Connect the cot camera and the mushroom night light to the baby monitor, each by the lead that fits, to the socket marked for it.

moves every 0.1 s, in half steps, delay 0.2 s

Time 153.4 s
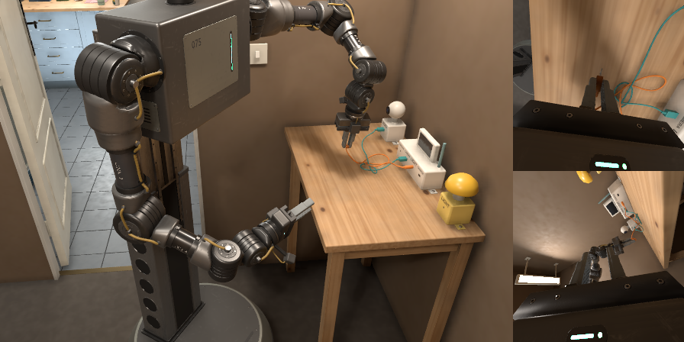C532 R535683494578482560488590543030e426670464 L582695590498599514600503495010e566589625

L554504384501574486500
L554504382503576484500
L554504382505576484500e540508407
L554504384509574483500
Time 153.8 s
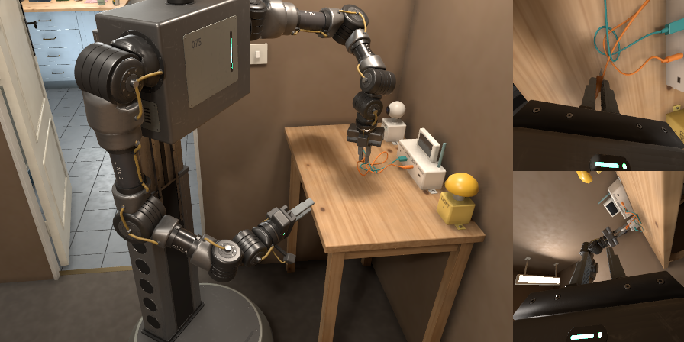C532 R535683494578482560488590543030e426670464 L593696567514598511584494445010e575593609

L555504390511568483500
L551506396511558485500
L550508406509546487500
L548510412509538489500
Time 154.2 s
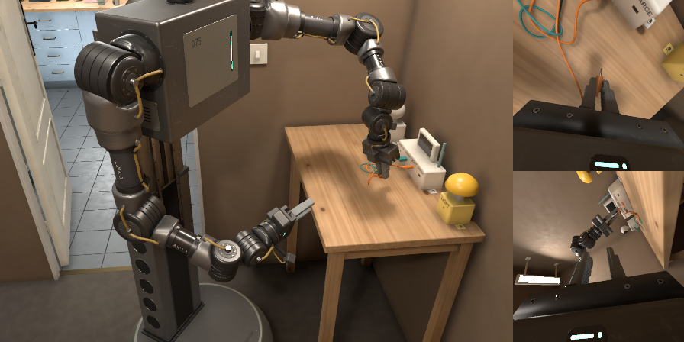C532 R535683494578481560488590543030e426670463 L604697545529595507548492413010e581595590

L548514416509532491500
L548514416509530491500e504510414
L547512419507528491500e500510414
L543510425507526491500e497508422
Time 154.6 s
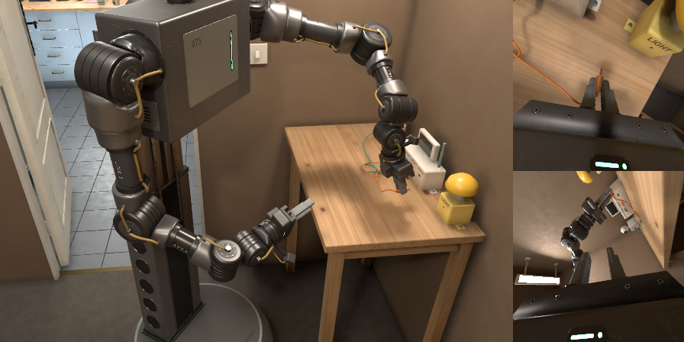C532 R535683494578482560488590543030e426670463 L614700527536593506525496403010e583598572

L532506444506520494500e496504438
L521504462504514496500e495504460
L511502483
L502502496500502498500
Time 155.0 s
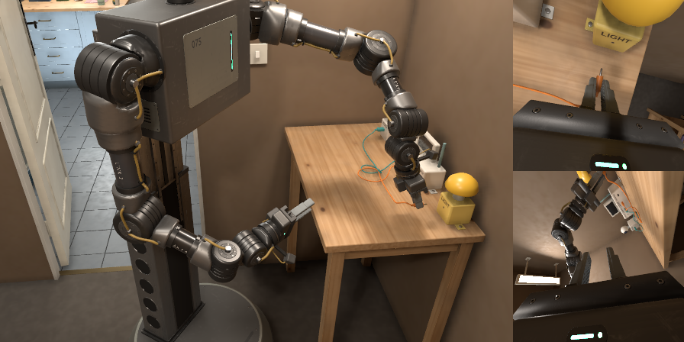C532 R535683494578481560488590543030e426670463 L621701515541591504510500401010e582599559

L500500500
hold
hold
hold
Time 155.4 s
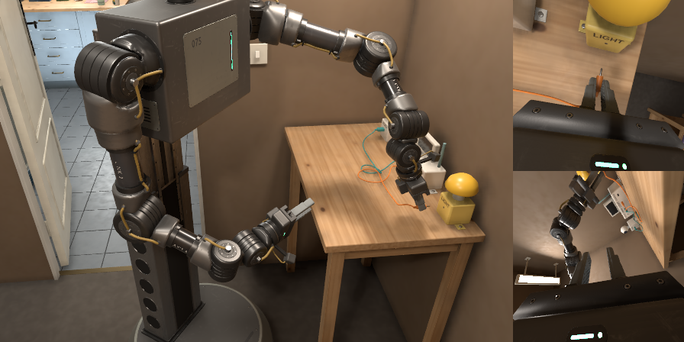C532 R535683494578481560488590543030e426670463 L622702514542591504509500400010e582599559

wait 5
L510502501
L522504502
L534508504
L540510505500502502500
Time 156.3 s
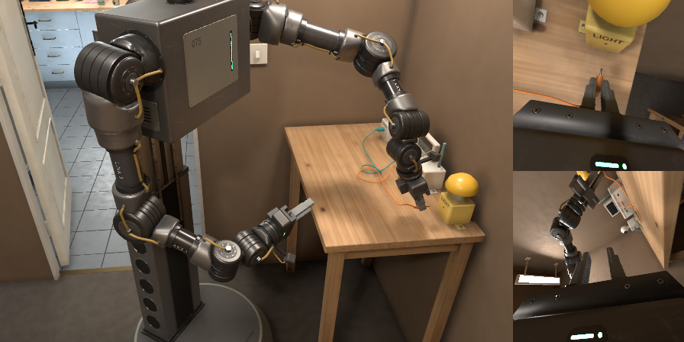C532 R535683494578481560488590543030e426670463 L623702515542591504510500400010e582599558

L540508505
L534504504
L524500502
L520498501
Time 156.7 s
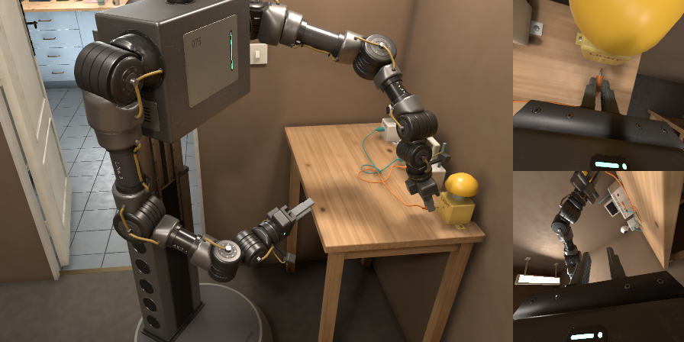C532 R535683494578482560488590543030e426670463 L631704516541591504509500400010e581601556

L516498501
L510500501
L508500501
hold
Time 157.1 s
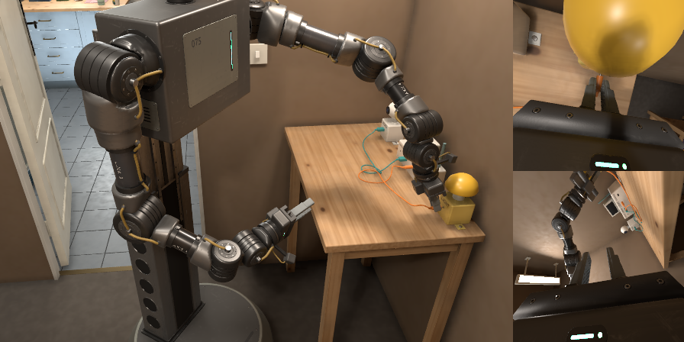C532 R535683494578481560488590543030e426670463 L634704516540591504509500400010e581602555

hold
hold
L506500502
L510500501
L516500501
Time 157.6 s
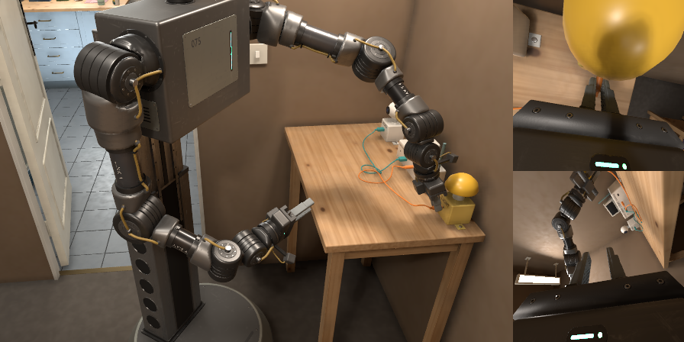C532 R535683494578481560488590543030e426670463 L635704516541591504508500400010e581602555

L522500502
L524500502
L522500502
hold
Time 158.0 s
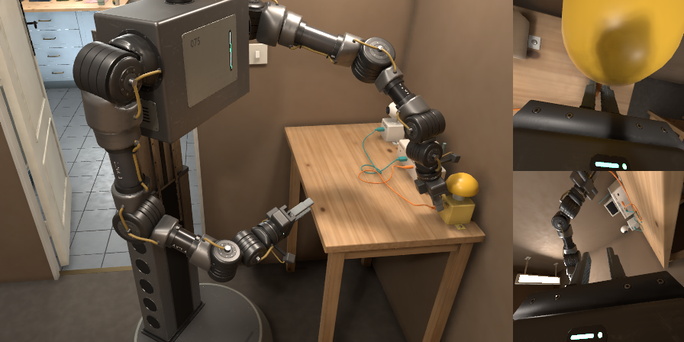C532 R535683494578481560489590543030e426670463 L636704516540592504508500400010e581602553

hold
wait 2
L514500503
L510500501
L504500502
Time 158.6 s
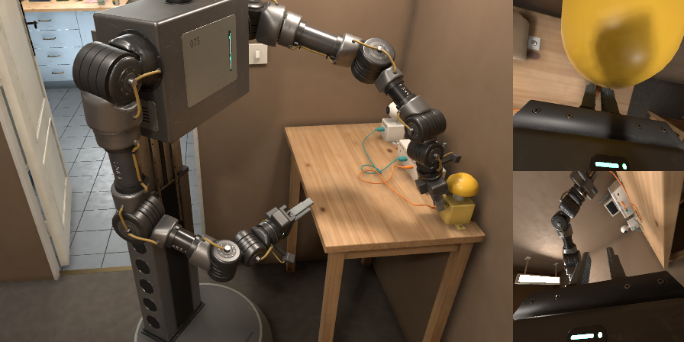C532 R534683494578481560489590543030e426670463 L636704516539592504508500400010e580602553

L502500500
L500500500
hold
hold
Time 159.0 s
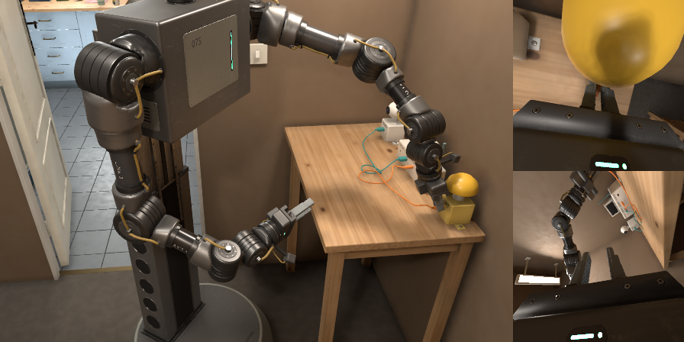C532 R535683494578481560488590543030e426670463 L636704516541591504509500400010e581602554

L500500500500500500518
hold
hold
hold
L498498498
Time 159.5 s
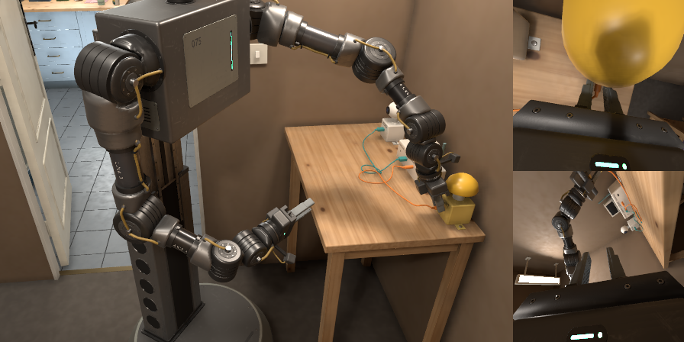C532 R535683494578481560488590543030e426670463 L636704516541591504509500400028e581602554

L490488499
L480472497
L464448498
L450428495
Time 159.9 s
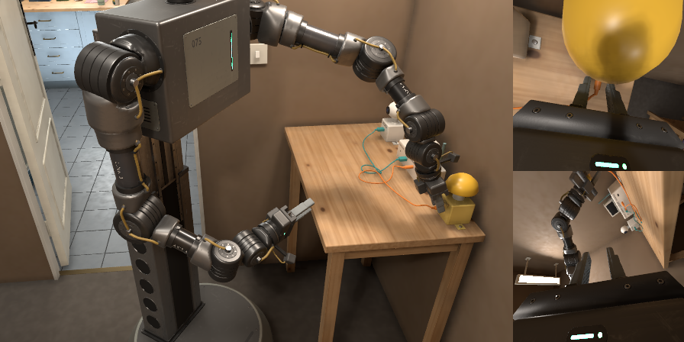C532 R535683494578481560488590543030e426670463 L634701516541591504509500400028e582600556

L439412492
L437412490e511440517
L451430491e509448509
L468452494
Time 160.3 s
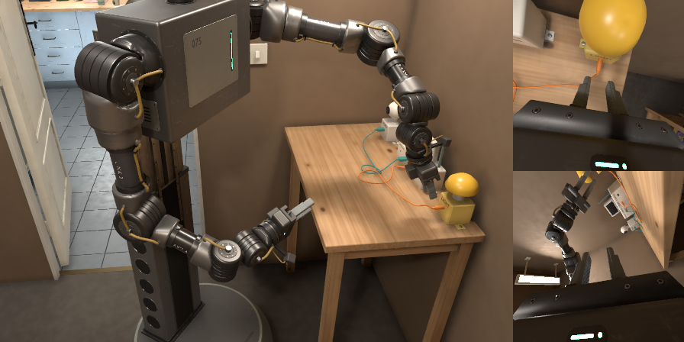C532 R535683494578481560488590543030e426670463 L623685514541591503509500400028e585589563

L484478499
hold
hold
hold
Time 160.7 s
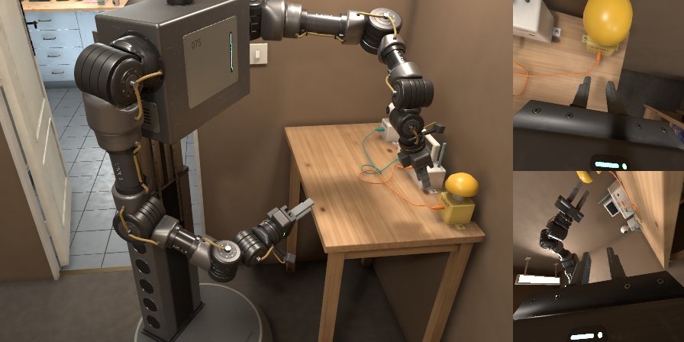C532 R535683494578481560488590543030e426671464 L619679514541591504509500400028e585584563

hold
hold
hold
hold
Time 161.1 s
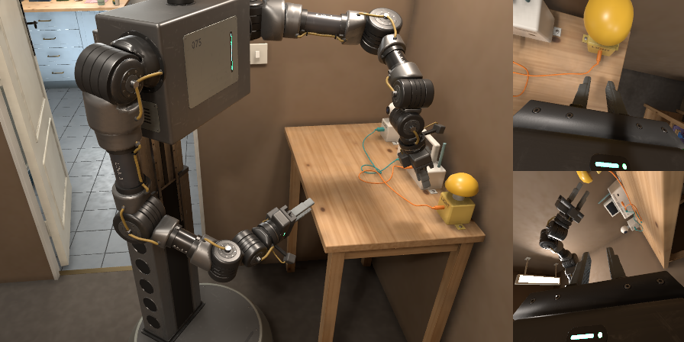C532 R535683494578481560488590543030e426671464 L619679514541591504509500400028e585584563

hold
hold
hold
hold
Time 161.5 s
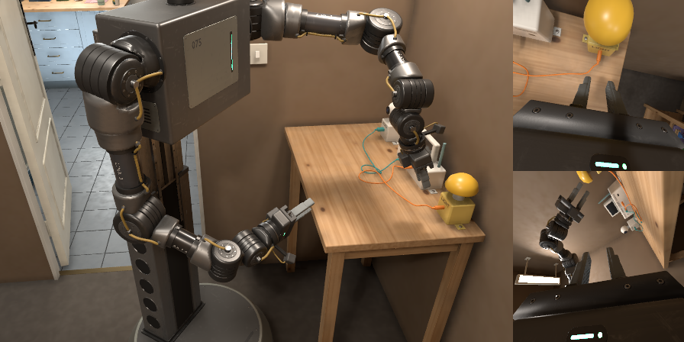C532 R535683494578481560488590543030e426671464 L619679514541591504509500400028e585584563

done
